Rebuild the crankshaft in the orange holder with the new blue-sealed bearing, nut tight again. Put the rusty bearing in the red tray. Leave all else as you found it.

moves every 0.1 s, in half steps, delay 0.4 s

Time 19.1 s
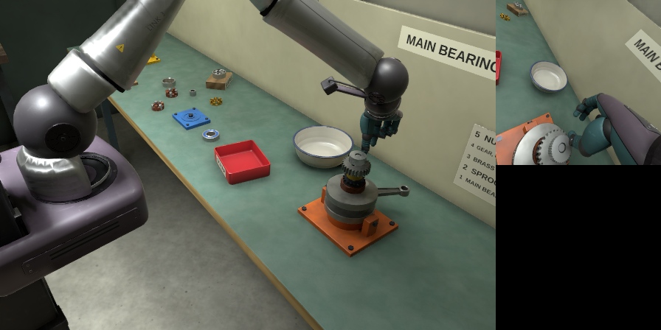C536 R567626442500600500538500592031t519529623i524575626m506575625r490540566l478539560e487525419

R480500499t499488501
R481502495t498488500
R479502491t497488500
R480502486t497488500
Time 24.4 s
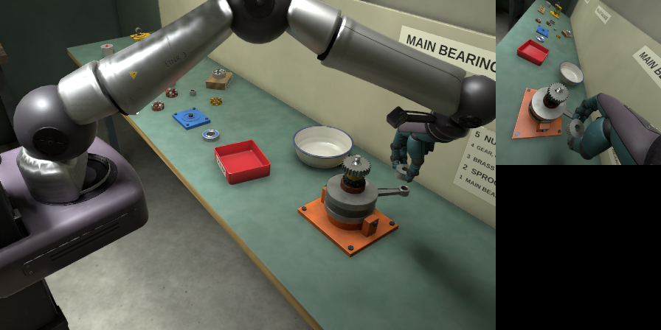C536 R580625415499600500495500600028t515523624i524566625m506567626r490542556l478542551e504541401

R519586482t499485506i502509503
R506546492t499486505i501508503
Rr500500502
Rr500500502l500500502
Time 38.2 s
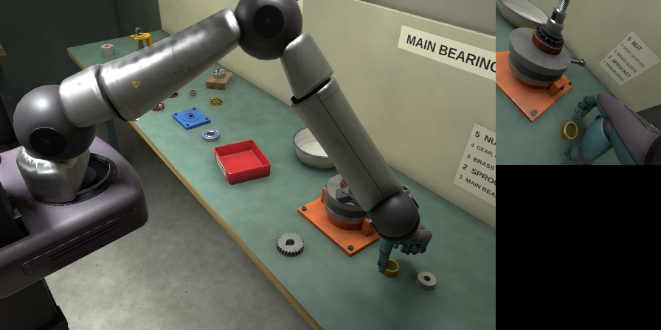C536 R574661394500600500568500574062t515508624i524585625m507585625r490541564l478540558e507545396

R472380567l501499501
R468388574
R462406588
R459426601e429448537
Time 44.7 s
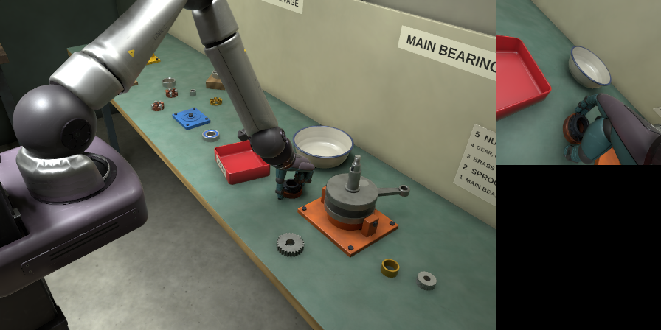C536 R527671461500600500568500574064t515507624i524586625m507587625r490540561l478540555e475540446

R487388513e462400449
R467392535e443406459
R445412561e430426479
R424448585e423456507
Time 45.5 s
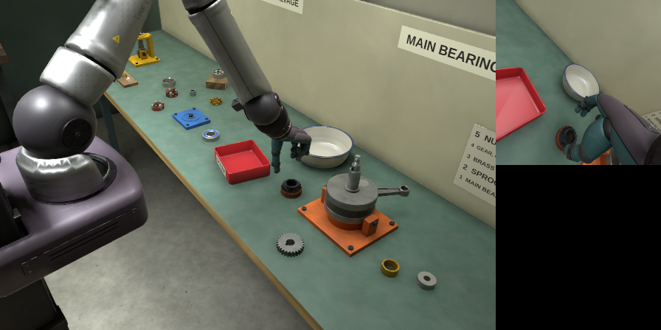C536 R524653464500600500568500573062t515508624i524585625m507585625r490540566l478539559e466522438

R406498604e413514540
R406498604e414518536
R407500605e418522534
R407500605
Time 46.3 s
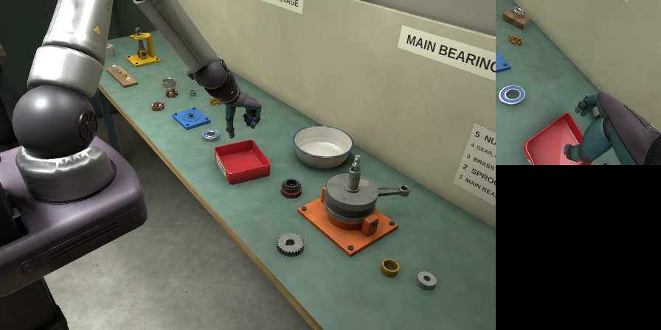C536 R492648501500600500568500574062t515508624i524585625m507585625r490540566l478539559e437522451

R432572574
R453582552
R470572530
R486546514
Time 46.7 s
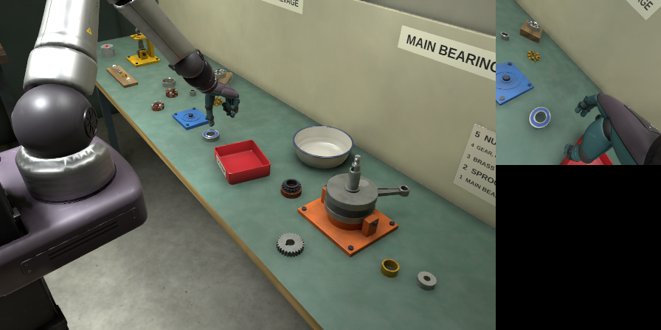C536 R479649517500600500568500573062t515508624i524585625m507585625r490540566l478539559e425528456

hold
hold
R500500497
hold
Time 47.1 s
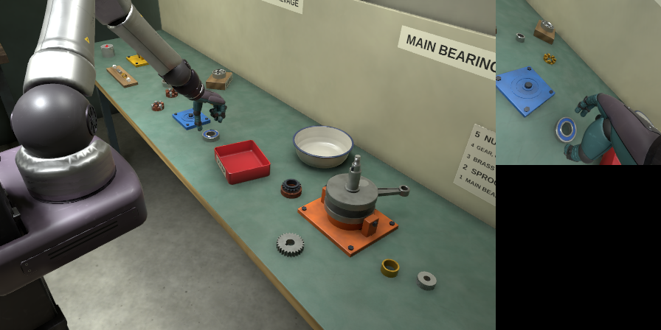C536 R468660530500600499568500573062t515508624i524585625m507585625r490540566l478539559e417541463

hold
hold
hold
hold
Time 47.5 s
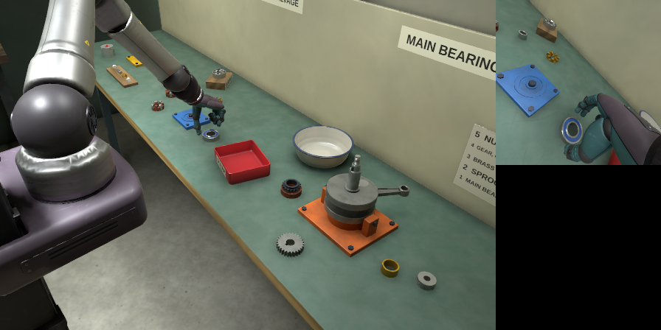C536 R467665531500600500568500574062t515508624i524585625m507585625r490540566l478539559e416544464

hold
R501498496
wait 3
R505508497
R510520498
R510530498
R504530498
R500522497
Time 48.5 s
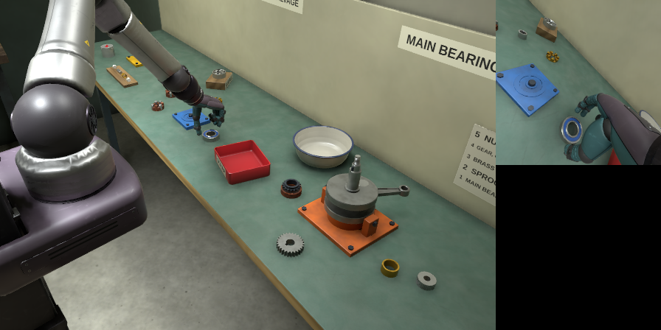C536 R467665531500600500568500574062t515508624i524585625m507585625r490540566l478539559e416544464

Rt500507500i500494500m500494500
R500506497t500513500i500488500m500488500
Ri500488500m500488500
Rt500502500i499500500m500500499
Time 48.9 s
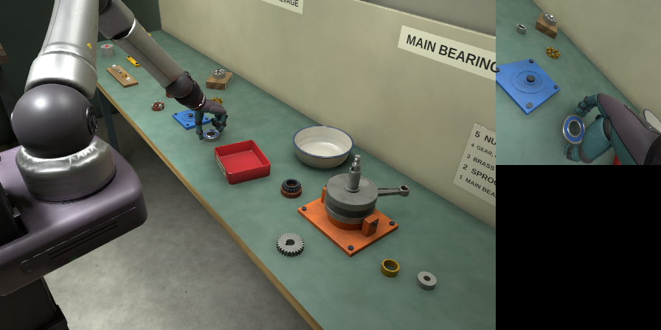C536 R468670531500600500568500574062t515508624i524585625m507585625r490540566l478539559e417548465

R501502496t501512499i499499500m500498499r500500498l501500498
Rt502521497i499495499m499494498r500500497
Rt502521496i499491499m499491498l501500497
Rt501522496i499487498m500488498r500500497
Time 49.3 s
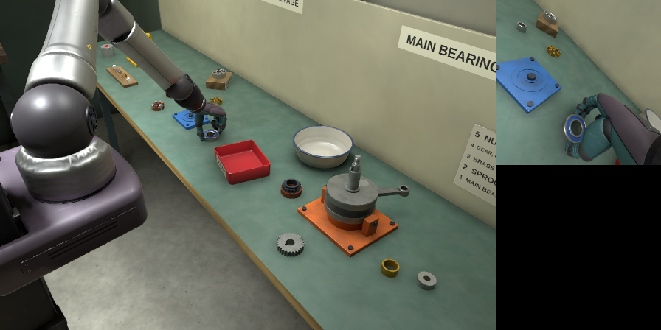C536 R468671531500600500568500574050t514513625i524578626m507578626r490540566l478539559e416550466

R500500497r500500497l501500498
R500488497r500500497l500500498
R500466497r500500497l500500498
R501434496
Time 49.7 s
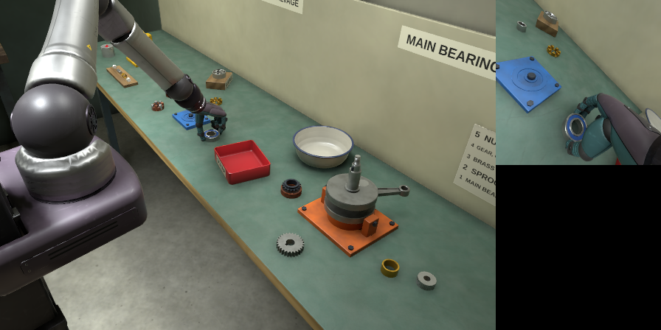C536 R468671531500600500568500574049t515516624i524580625m506580625r490540563l479539557e416550466

R505400494r500501497l500501498
R515384481
R533386462
R553404440r500501499l500501499
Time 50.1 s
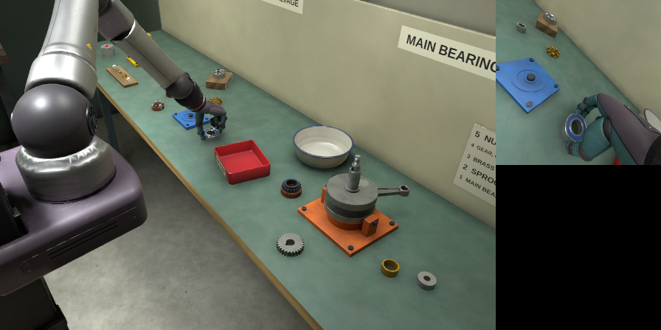C536 R468670530500600500568500574049t515515624i524579625m506580625r490540560l479539554e417549466

R570426423
R579444412
R584456406r499501499l500501499
R587462406
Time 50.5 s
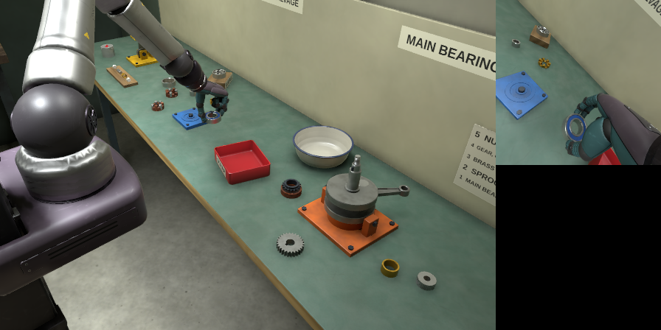C536 R471651527500600500568500573049t515515624i524579625m506580625r490541557l479540552e420534459

R588464404
R588462404
R588462404
R586462403
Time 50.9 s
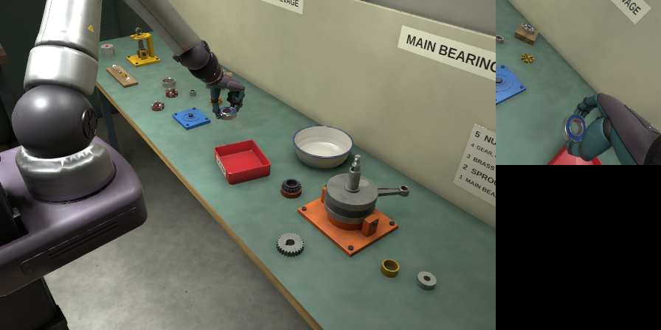C536 R485641513500600500568500574049t515515624i524579625m506580625r490542556l478542551e431521450

R586464403
R586462403
R588462404
R587462406
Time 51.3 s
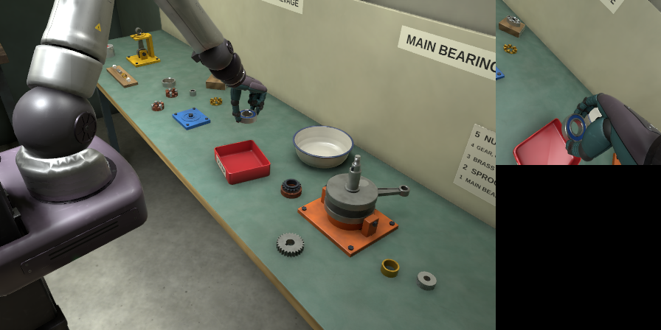C536 R500635497500600500568500574049t515515624i524579625m506580625r490542556l478542551e445513439

R585464407
R585464407e586502356
R587464406e582512345
R589464402e573522340
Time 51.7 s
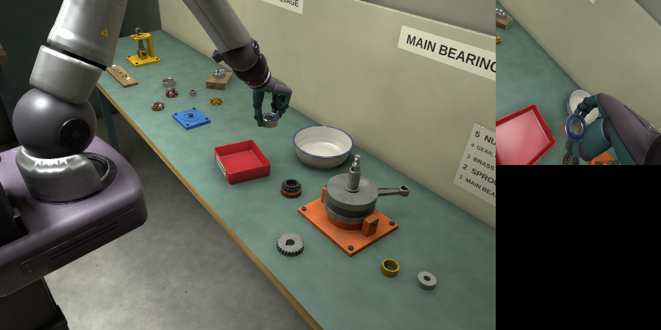C536 R514629481500600500568500574049t515515624i524579625m506580625r490542556l478542551e460507423

R590466401
R590470401
R589478400
R588486401
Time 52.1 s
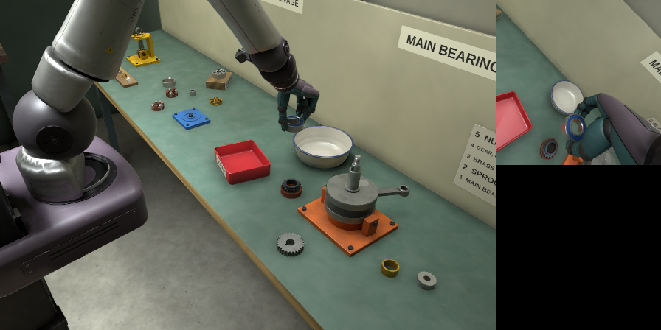C536 R527625468500600500567500574049t515515624i524579625m506580625r490542556l478542551e474506400

R588494401
R580500410
R566502425
R546502447
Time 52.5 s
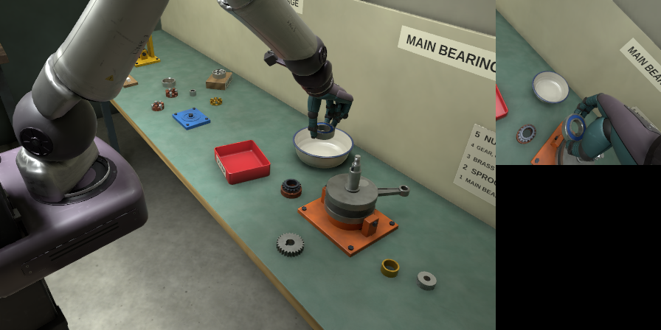C536 R544620450500600500568500574049t515515624i524579625m506580625r490542556l478542551e483512376

R524502470
hold
hold
hold
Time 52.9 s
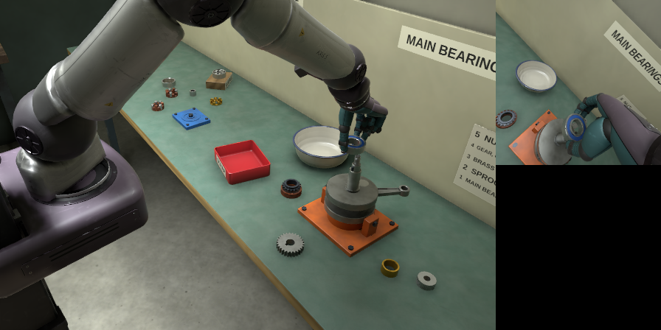C536 R558620436500600500568500574049t515515624i524579625m506580625r490542556l478542551e488522359

hold
hold
R496498502
R495498503
hold
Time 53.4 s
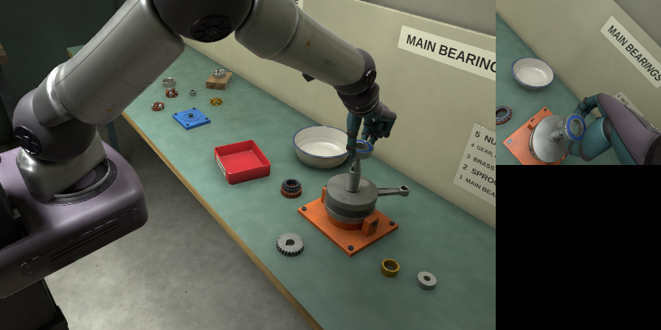C536 R560620433500600500568500574049t515515624i524579625m506580625r490542556l478542551e489524356

hold
hold
R496506499
R494518498
R494538498t500522495r500501499
